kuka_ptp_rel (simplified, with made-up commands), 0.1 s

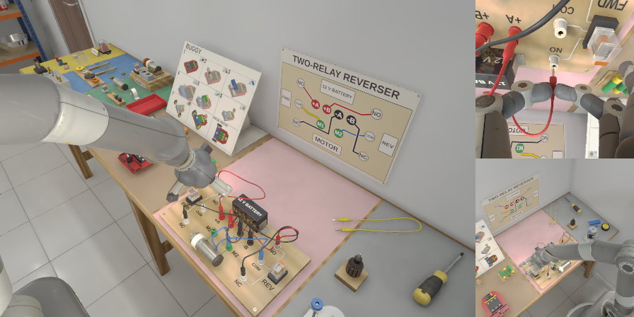R joints 8 8 22 126 -32 22 -62, 586 93 926, 48 2 -87, -3 100 0, 2, tips 0 -15 159, 30 95 176, 0 9 161, -30 95 176. Torso joints 649. Base. Camera 212 -388 1553, 52 54 -66, 70 -72 -3

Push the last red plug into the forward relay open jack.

PTP_REL {A1 -0.43, A2 0.34, A3 -0.46, A4 0.24, A5 -0.81, A6 -0.61, A7 1.10}
GRIP(0.0)
